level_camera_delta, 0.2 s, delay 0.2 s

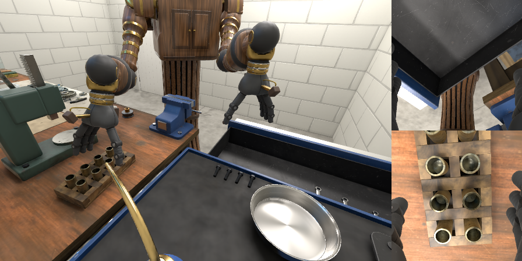R -266 330 407, -12 95 -29, -93 -1 36, 117, tips 0 -67 148, 23 67 148, 0 67 148, -23 67 148. L 178 257 522, 0 100 0, -96 0 -27, 126, tips 0 76 145, 23 -74 147, 0 -74 147, -23 -74 147. Camera 1299, 2 51 86, 100 -3 0

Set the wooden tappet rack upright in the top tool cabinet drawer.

R500548501500500500506t500496497i500503499m500503498r500503498 L500500500
